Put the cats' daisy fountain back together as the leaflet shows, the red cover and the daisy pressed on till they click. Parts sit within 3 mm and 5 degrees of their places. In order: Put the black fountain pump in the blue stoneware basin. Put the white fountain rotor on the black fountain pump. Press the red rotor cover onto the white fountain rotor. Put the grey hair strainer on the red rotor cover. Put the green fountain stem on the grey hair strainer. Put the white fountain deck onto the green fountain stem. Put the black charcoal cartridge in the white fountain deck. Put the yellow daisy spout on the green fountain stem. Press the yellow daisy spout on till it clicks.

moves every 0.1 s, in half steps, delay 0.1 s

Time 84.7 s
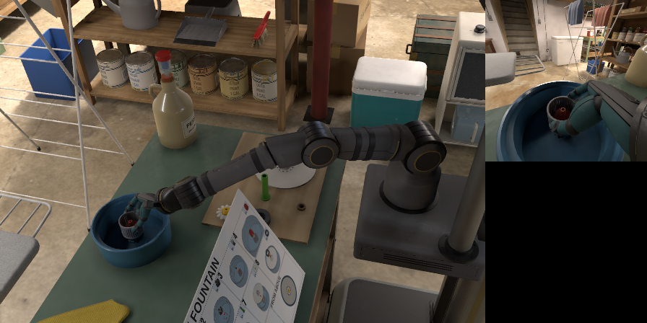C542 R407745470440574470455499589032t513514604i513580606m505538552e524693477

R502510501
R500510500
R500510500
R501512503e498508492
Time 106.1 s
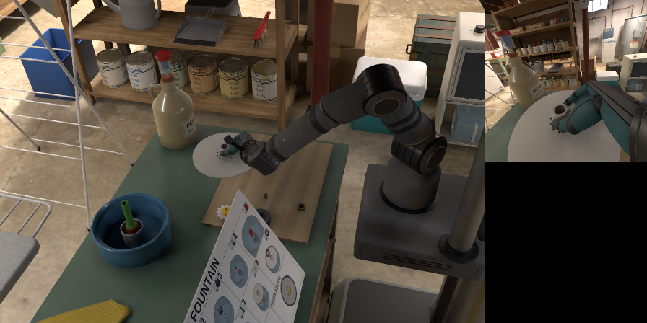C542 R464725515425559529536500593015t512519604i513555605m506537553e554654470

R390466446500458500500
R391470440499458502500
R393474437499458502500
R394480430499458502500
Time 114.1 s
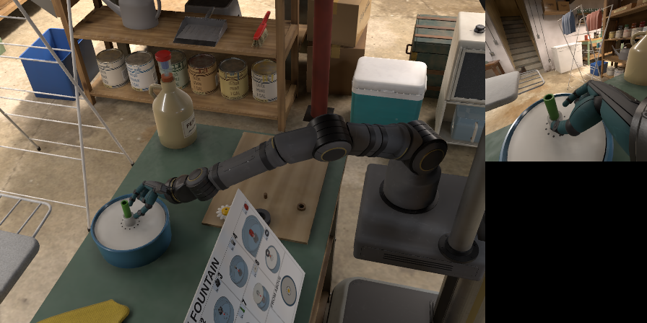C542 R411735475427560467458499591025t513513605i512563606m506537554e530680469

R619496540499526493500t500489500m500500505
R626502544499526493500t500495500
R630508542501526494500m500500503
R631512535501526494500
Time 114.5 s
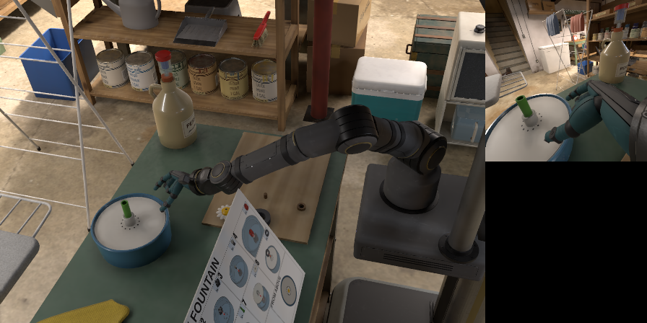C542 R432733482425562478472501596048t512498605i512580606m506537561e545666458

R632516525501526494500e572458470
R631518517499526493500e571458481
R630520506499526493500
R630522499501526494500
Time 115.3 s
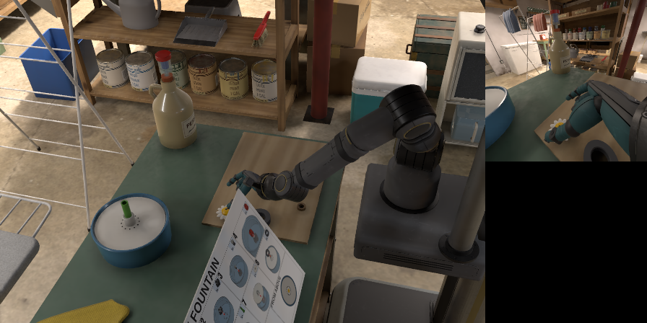C542 R473739485425567499499501600047t512499605i512580606m506537562e566654455

R612534476501524494500e537490499
R594536480501522494500e524498493
R559540486500516496500e506512476
R528542494500512496500
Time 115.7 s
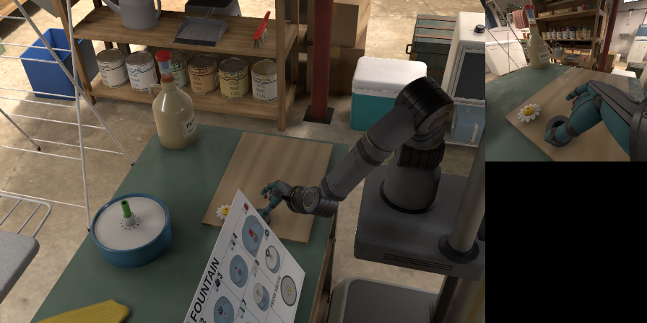C542 R495745480429569510515501599047t512499605i512580606m506537562e573653454

R505532498
hold
R499504502
hold
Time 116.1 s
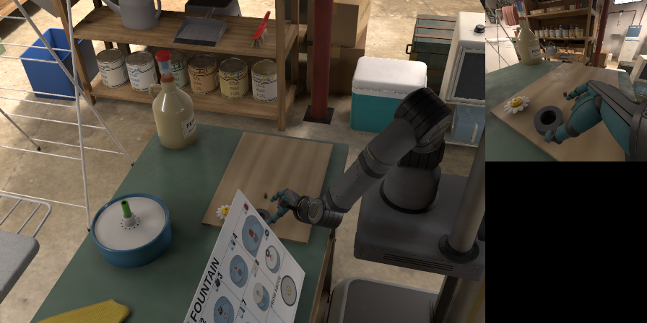C542 R497750480430570513518500598047t512499605i512580606m506537562e571655450

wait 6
R498500504
hold
hold
hold
R484514505499502502500
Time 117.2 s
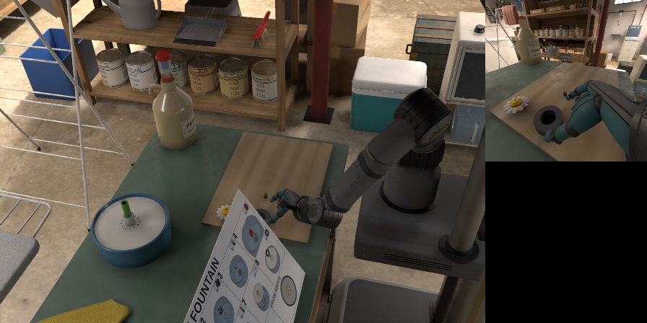C542 R497750480430571513518500598047t512499605i512580606m506537562e571655450

R468530508
R459540510
R463536510
R477524506500500500500
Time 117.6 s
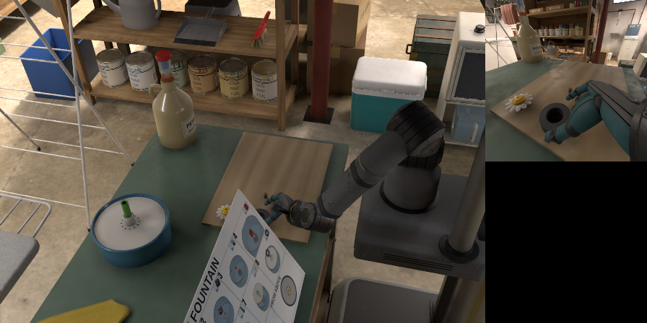C542 R491756481430570514520500598047t512499605i512580606m506537562e566661446

hold
R496502503
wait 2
Rt500504500i500497500
R501498503500498500500
Rt500504500
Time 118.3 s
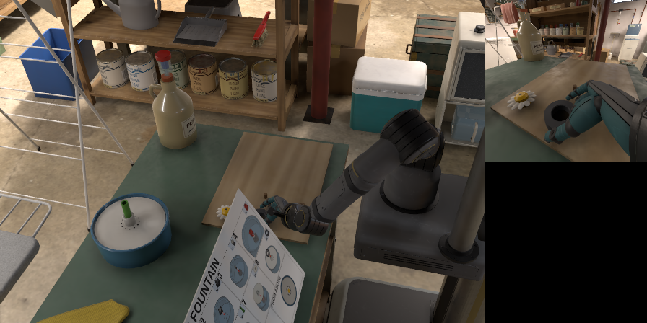C542 R490757481430570514520500598047t512499605i512580606m506537562e564663445

Rt500503500i500498500
Rt500503500i500498500
Rt500503500i500498500
Rt500503500i500498500
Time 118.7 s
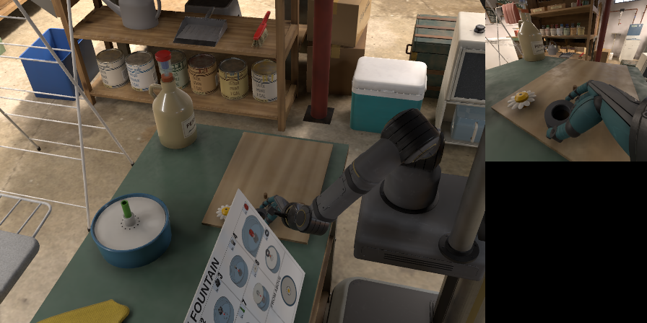C542 R490757482430570513519500598040t513504605i512576606m506537562e565663445

Rt500503500i500498500
Rt500503500i500498500
Rt500503500i500497500
Rt500501500i500499500
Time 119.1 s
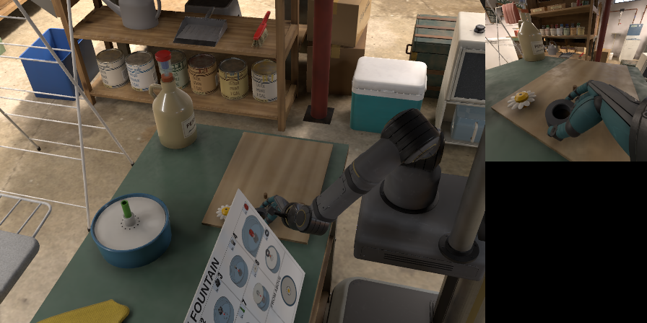C542 R490757482430570513519500598037t513506605i512575606m506537562e564663445

Rt501507500i501493500m500500498
Rt501514499i501487500m500500497
Rt501516499i501485500
Rt501516498i501483499m500500497
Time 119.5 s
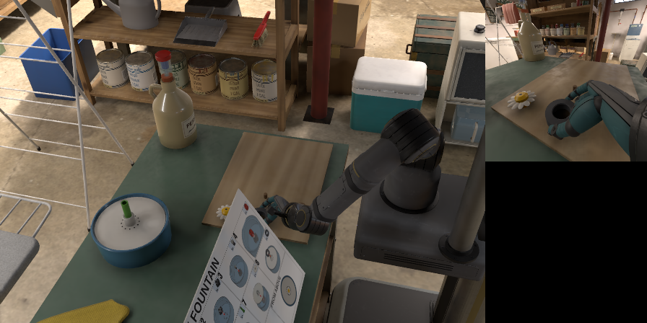C542 R490757482430570513519500598034t513508605i513573606m506537560e564663445

Rt501516498m500500497
hold
Rm500500497
hold
R499496502
R501480503m500500498
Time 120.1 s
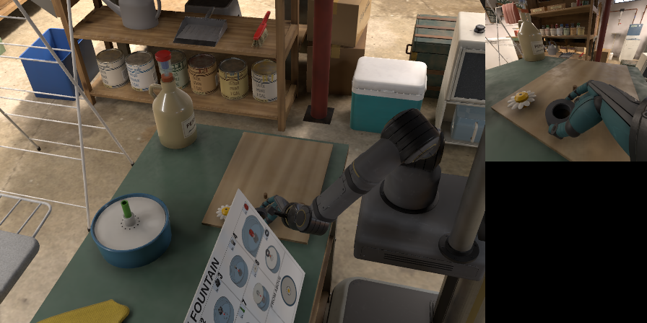C542 R490757482430570513519500598034t513509604i512573606m506537555e564663445

R498458504
R483438507500494500500e521460538
R463424510500488500500m500501498e517458545
R435420515500482500500e507466547
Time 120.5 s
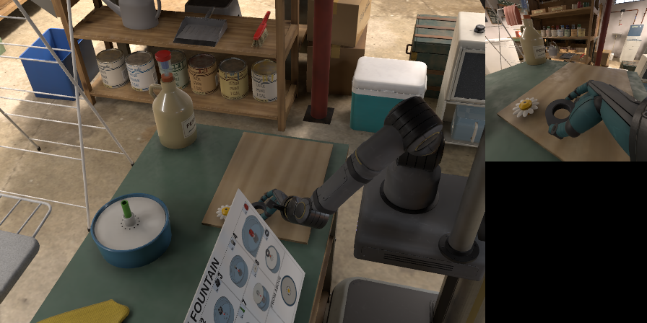C542 R487748482430570511516500599034t513509604i512573606m506537553e567657450

R415418519500480500500e494472545
R400420522500478500500e484484539
R396422522502478501500
R392424520502478501500
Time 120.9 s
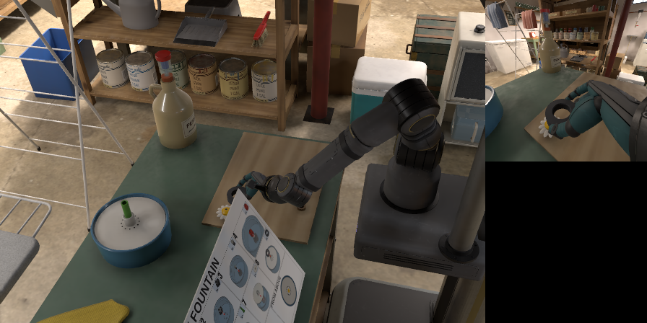C542 R474736484429570504506500600034t513509604i512573606m506538552e566653456

R390428516502478501500
R386432510499478502500
R384436504499476502500
R382442496499476502500
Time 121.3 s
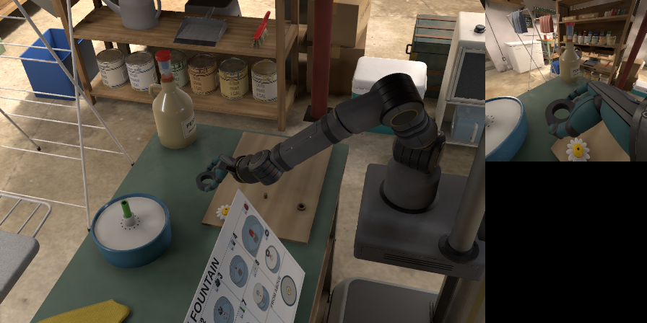C542 R455724486429571495493500600034t513509604i512573606m506538552e560653461

R380448488499476502500
R378458478499476502500
R376466468499476502500
R377476459500476500500
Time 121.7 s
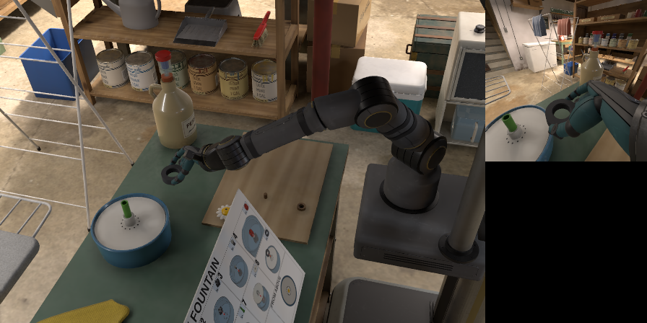C542 R435716483430570486479499598034t513509604i512573606m506538552e550657466

R379486451500476500500
R385502452499476502500
R393516454499476502500
R420542471497478501500
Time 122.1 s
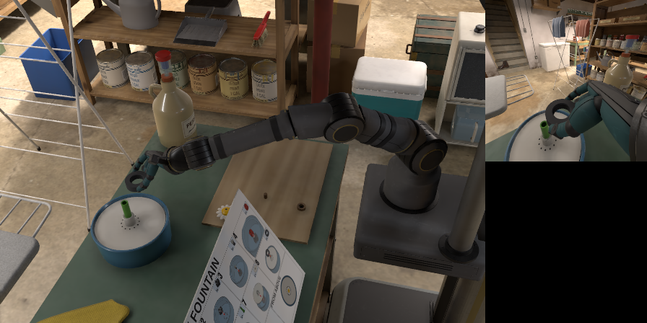C542 R414713475433571477466499594034t513509604i512573606m506538552e535670471

R453568486497480501500
R481586497497486501500
R495590497
R500578500499496502500
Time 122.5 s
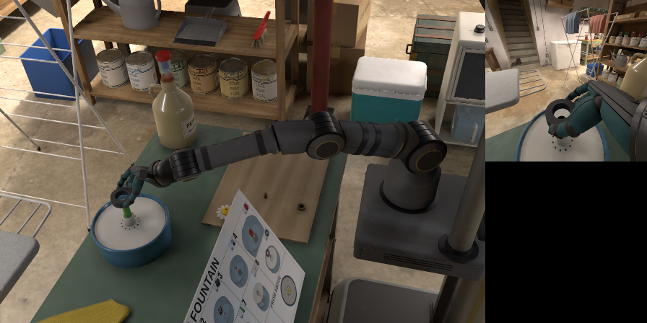C542 R406724472436571470456499590034t513509604i512573606m506538552e527685475

R500564500
R501542503
R502522501
hold
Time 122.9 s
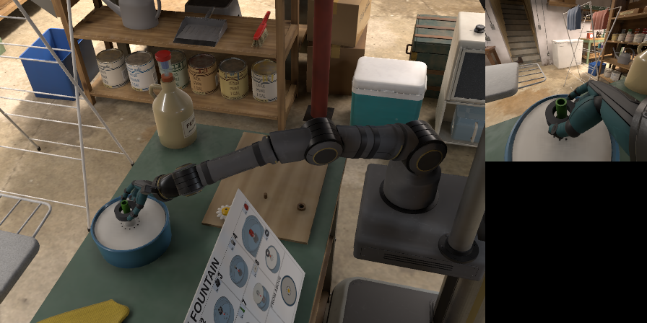C542 R406735472436570469455499589034t513509604i512573606m506538552e526688474

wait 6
R502500501
R503500499
R503504499
R503506499
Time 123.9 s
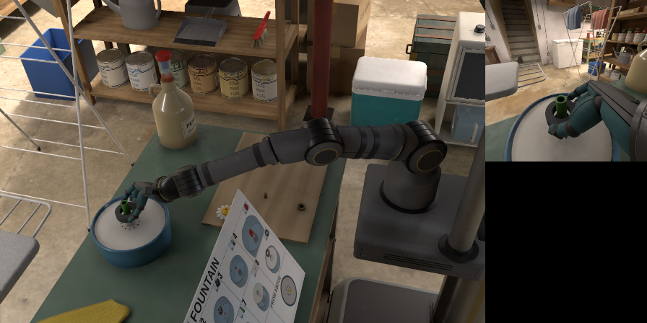C542 R406736472436570469455499589034t513509604i512573606m506538552e526688473

R502510501
R502512501
R501512503
R501512503
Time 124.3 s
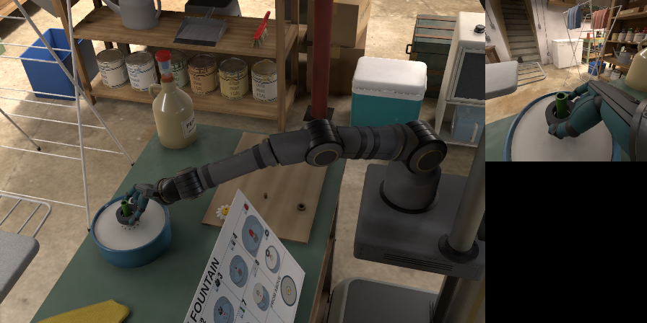C542 R406737472436570469455499589034t513509604i512573606m506538552e526688473

R501512503
R502512501
R502512501
R501512503
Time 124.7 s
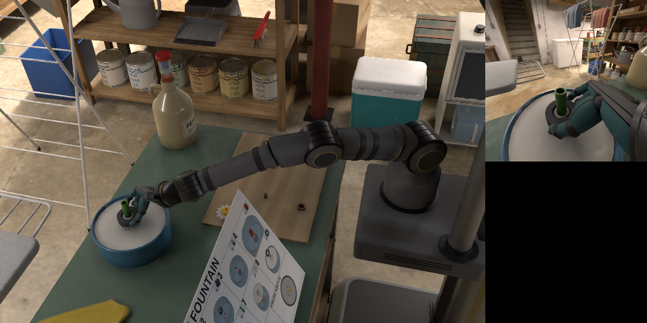C542 R406740472436570469455499589034t513509604i512573606m506538552e525690473

R501512503
R499512502
R500512500
hold
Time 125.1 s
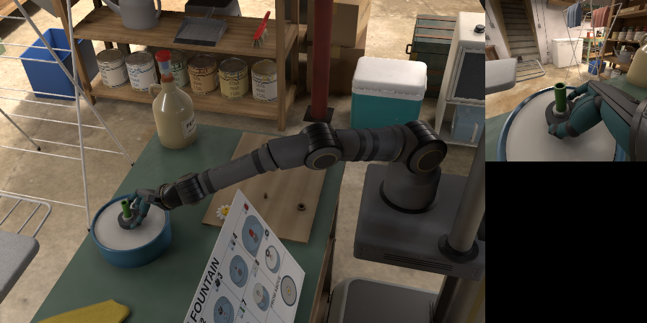C542 R406742471436570469455499589034t513509604i512573606m506538552e525691473

R501502503
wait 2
Rt500510499i501489499
R501498503t500502500i500498500
R502496501t500499500i500501500
R504492502t500499500i500502500
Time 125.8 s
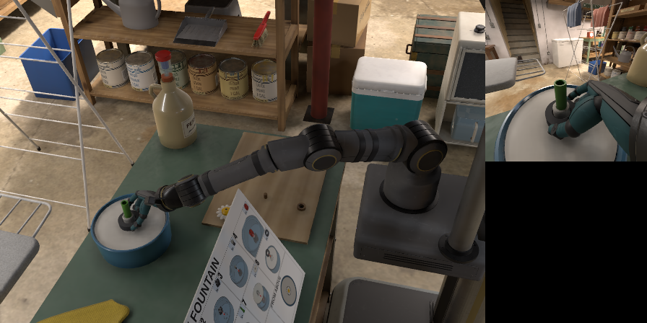C542 R406743472436570469455499589035t513508604i513573606m506538552e525691473

R509480505t500498500i500502500
R516466508t500498500i500502500
R526452511500502500500t500492500i500506500m500499502
R536442513500506500500i500505500m500499506
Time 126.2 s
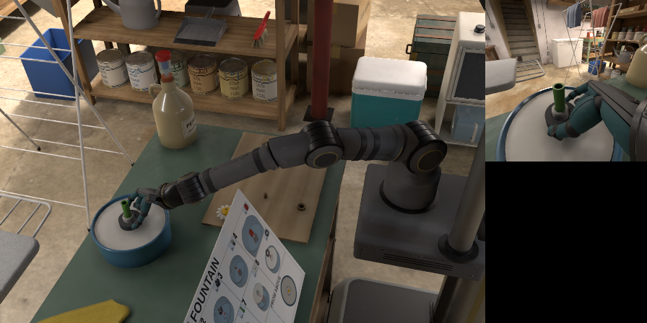C542 R408739472436570469455499589039t513506604i512576606m506538552e527685472

R562446515499508502500i500502500m500499507
R588456522498510504500m500499506
R611468525498510504500i500499500m500500505
R620476530498512504500
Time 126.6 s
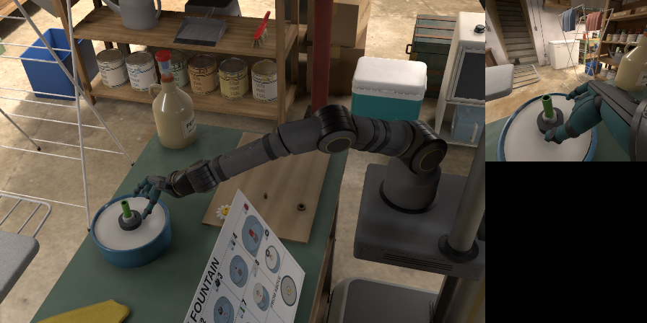C542 R416732474434569471459499591047t513499604i512580606m506537559e534674469

R624488532499512502500
R624502532497514501500e589466425
R622516531497514501500e586496405
R620528530498514504500
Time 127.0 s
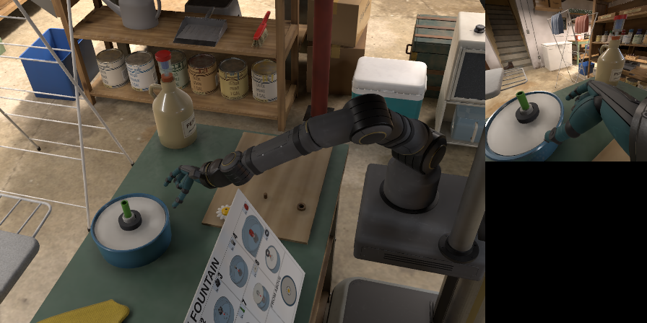C542 R437729479431567474465499594047t513499604i512579606m506537562e549662458

R617536528498512504500
R613542526500512504500
R609548526500512504500
R602554525500512504500
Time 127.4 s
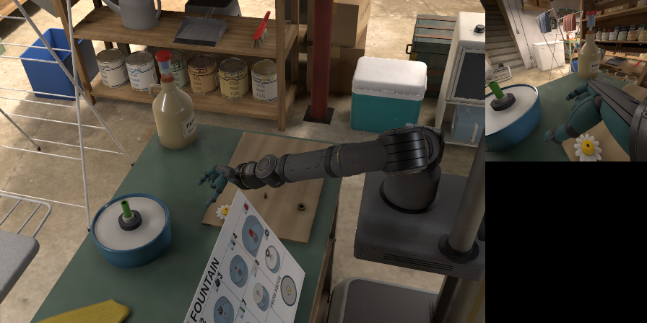C542 R457735484428566478471500596047t513499604i512579606m506537562e563670438

R590556523498510504500
R574554519498510504500
R543550514499508502500
R517546507
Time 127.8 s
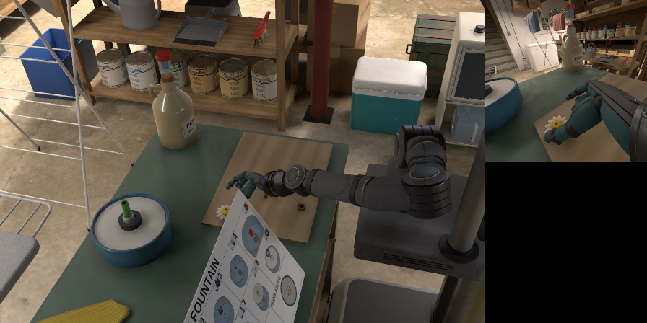C542 R473744488425564482478500597047t513499604i512579606m506537562e573686426

R501532503
R497516501500502500500
hold
R499500502
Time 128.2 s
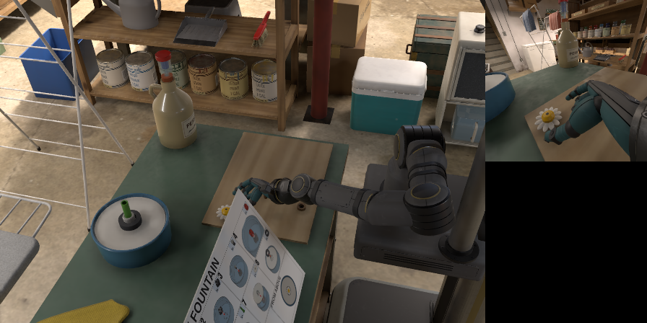C542 R475750488424563484480500598047t513499604i512579606m506537562e574693424

hold
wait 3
R498500504
hold
hold
